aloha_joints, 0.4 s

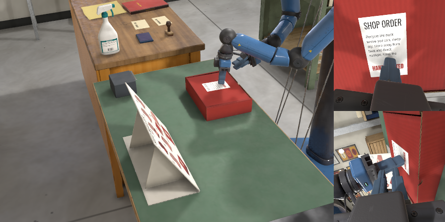R joints -34 -40 131 -62 -38 160, 388 -154 136, 96 -1 -27, -27 5 -96, 13. L joints -43 28 84 -4 -105 14, 482 -137 85, 12 -2 -99, -47 -88 -4, 0. Torso joints 664. Base. Camera 1460 1325 1094, -35 -75 -55, -89 46 -6
[-0.749, 0.483, 1.467, -0.070, -1.841, 0.237, 0.00, -0.598, -0.701, 2.293, -1.090, -0.666, 2.790, 0.14, 0.664, 0.000, 0.000, 0.000]

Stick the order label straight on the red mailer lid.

[-0.735, 0.380, 1.809, -0.159, -1.933, 0.169, 0.43, -0.432, -0.812, 2.447, -0.898, -0.549, 2.568, 0.57, 0.664, 0.000, 0.000, 0.000]
